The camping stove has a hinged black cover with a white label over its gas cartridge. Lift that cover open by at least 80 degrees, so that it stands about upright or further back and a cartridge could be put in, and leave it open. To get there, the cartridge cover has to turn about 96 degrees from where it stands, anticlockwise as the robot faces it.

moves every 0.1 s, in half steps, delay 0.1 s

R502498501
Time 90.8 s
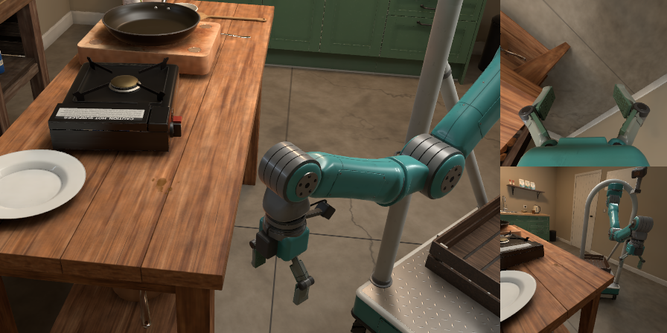C535 R516674418500600500564500423096

R491486508497502503500
R475470519489504509500
R456454534484508512500
R442442545481510513500
R435438553484512510500
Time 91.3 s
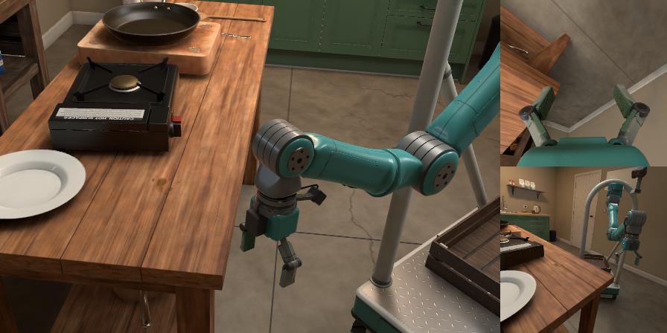C535 R507665424492599489560496420096

R434440557488512505500
R435444561489512501500
R435450568490512499500
R436454570490512497500
R437460573494514494500
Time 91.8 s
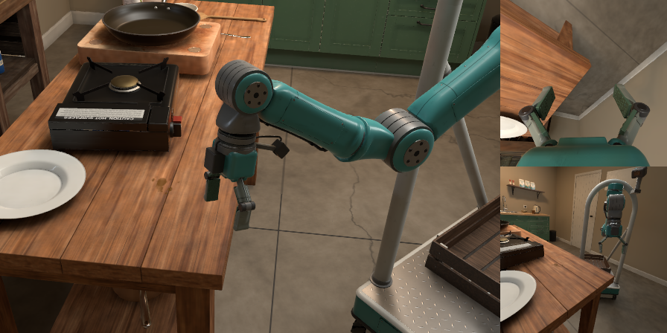C535 R490652439490598481551489415096

R438464577493514496500
R439468580491514501500
R441472582490514505500
R442476585489514507500
R445480588487516507500
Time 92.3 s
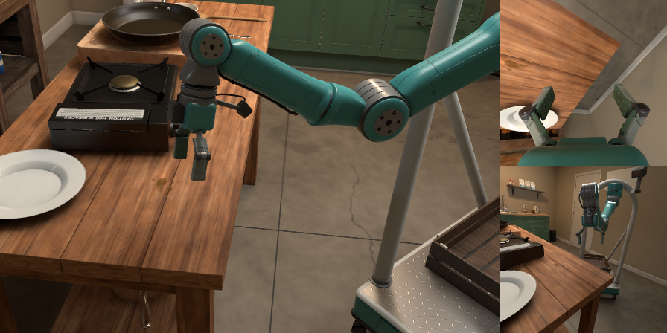C535 R471644463487595473538480410096

R449482589487516507500
R450486591489516509500
R454490593489516509500
R457492596489516509500
R459494596489516509500
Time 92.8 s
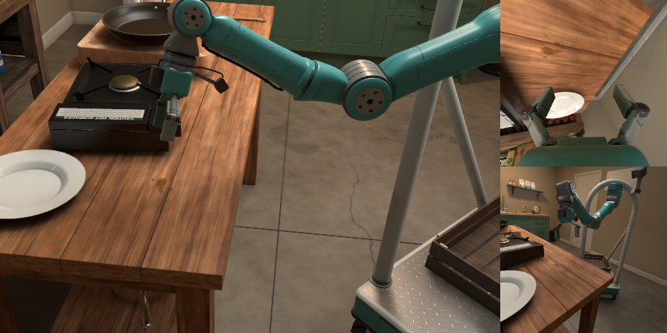C535 R457641486477591466527472408096

R463496597491516510500
R467498599491516508500
R471500600491516510500
R473504600491516510500
R477508602491516510500
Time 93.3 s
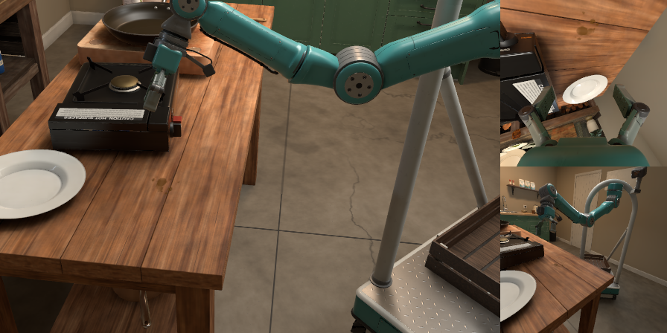C535 R446642516464585461514464408096

R478506602491516510500
R484508591491514508500
R488506578493512508500
R495506557496510505500
R499502535499506504500
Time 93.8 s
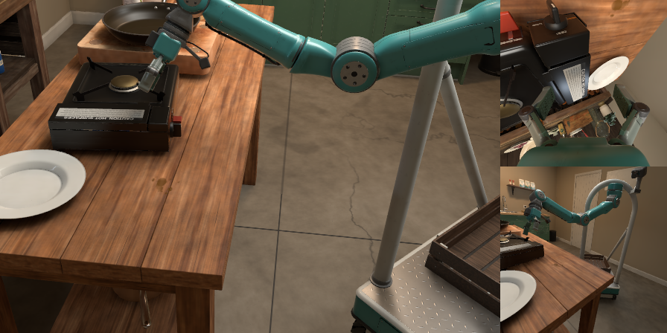C535 R441644538454579460506458409096

R499498516
R501498504
hold
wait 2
R504496499
R505494497
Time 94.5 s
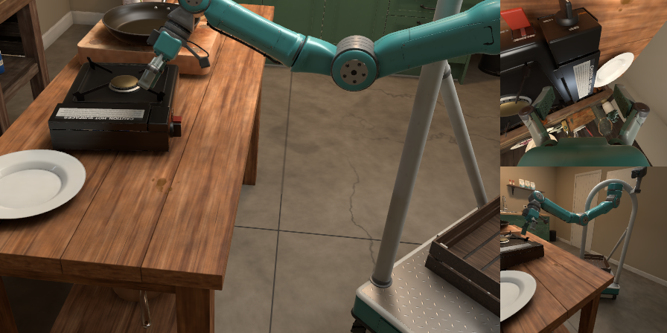C535 R440645541452579461505458409096

R505494497
R505494497
hold
hold
R479512508500502500500
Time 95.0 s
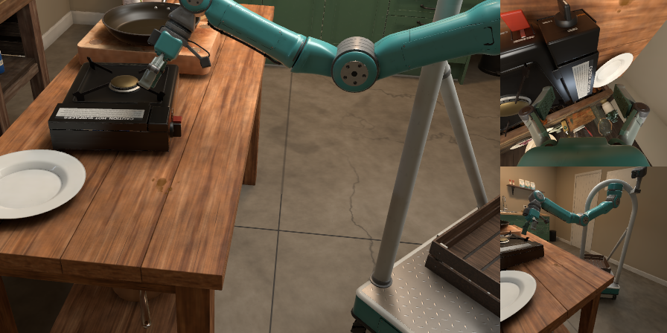C535 R441645541452579461505458409096

R458530512
R470542503
R489544488
R499530483
R503510484
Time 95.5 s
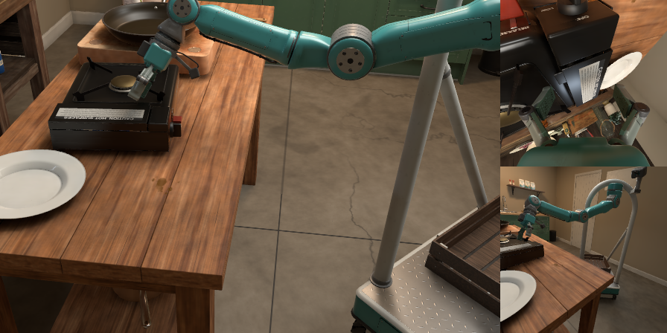C535 R434655540452579461505458409096

R504494489499502502500
R504488487
R503478484501500503500
R503468478503502505500
R504458468502502507500
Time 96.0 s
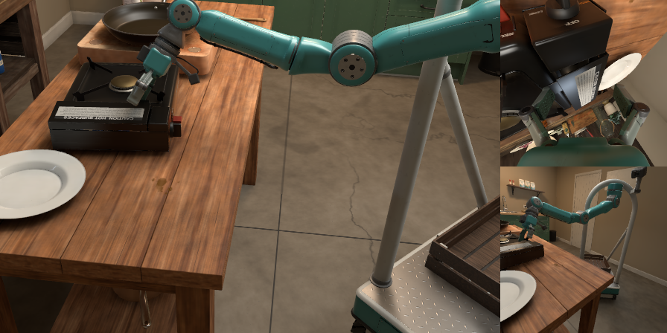C535 R434652537450578462504459409096

R506450456502502507500
R505446439504504508500
R506450428505504510500
R506462420505504510500
R506474420503504509500
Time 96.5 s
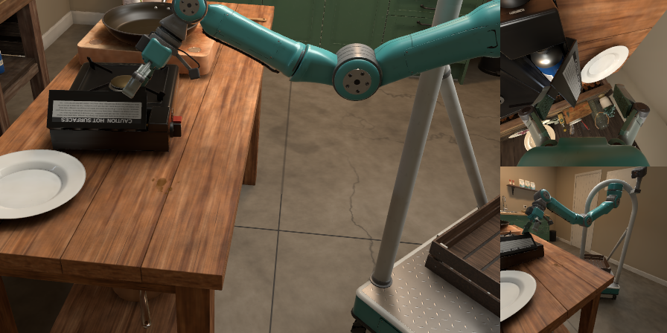C535 R435640522443575467504463407096

R506488428503502509500
R505498445503502509500
R503504463
R503502476501500503500
R503500490
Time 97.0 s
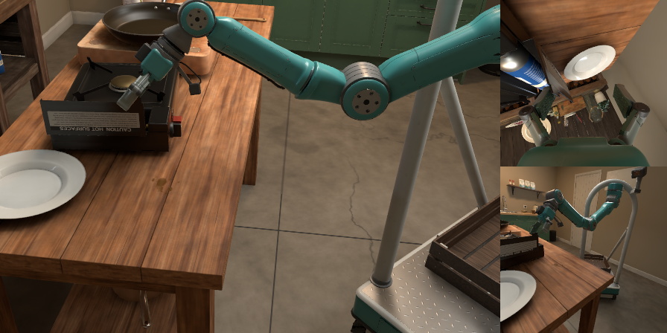C535 R436639507438572471504466406096

hold
hold
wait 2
R501498504
hold
R503496503
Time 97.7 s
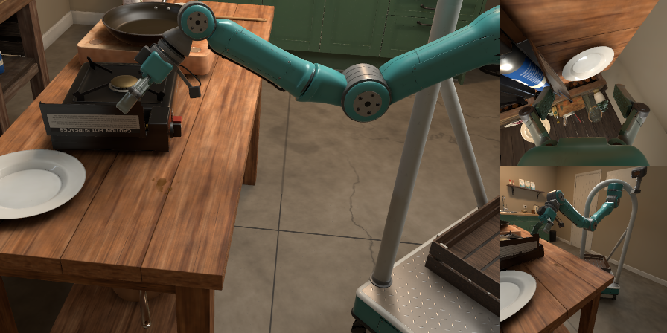C535 R436639506437572471504466406096

hold
hold
R524484510
R550472520
R570468524
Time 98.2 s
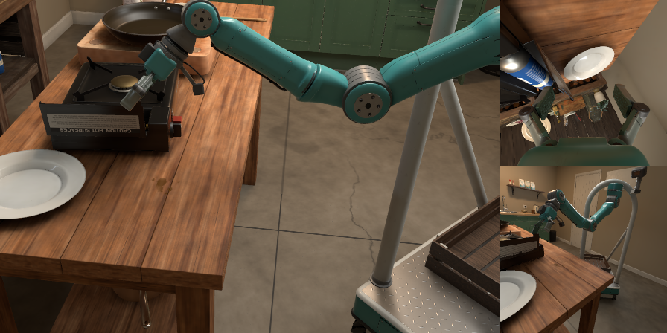C535 R441636509437572471504466406096

R580468519
R576474513
R560480508
R541486504
R527490502
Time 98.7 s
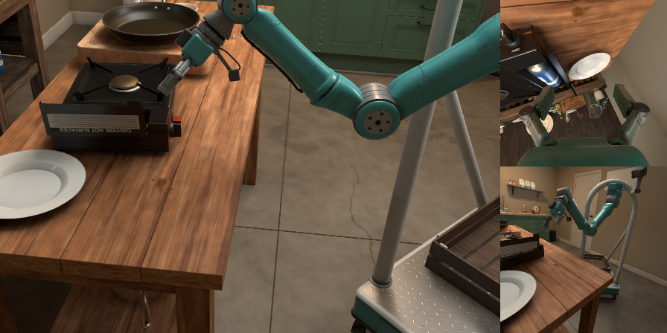C535 R457631512437572471504466406096

hold
R506496502
hold
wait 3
R503496499
R503496497
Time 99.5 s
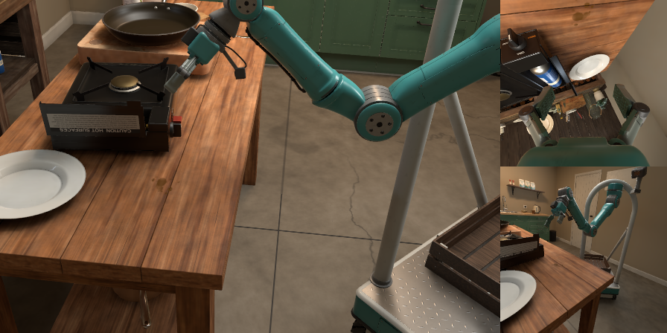C535 R459630512437572471504466406096

hold
hold
hold
hold
hold
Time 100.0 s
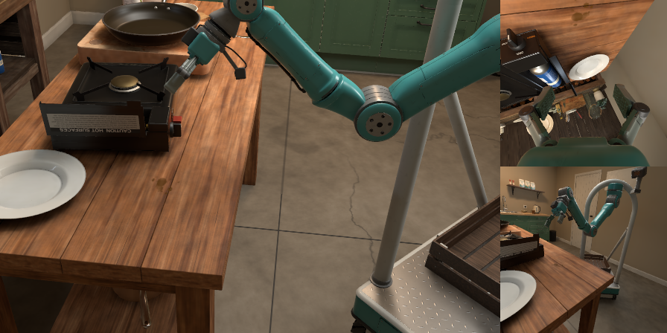C535 R460630512437572471504466406096

hold
hold
hold
hold
hold
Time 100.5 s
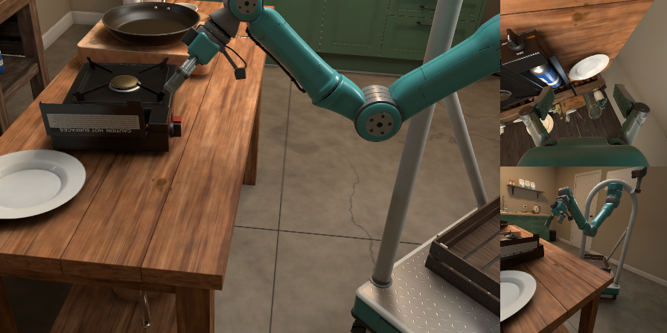C535 R460630512437572471504466406096

done
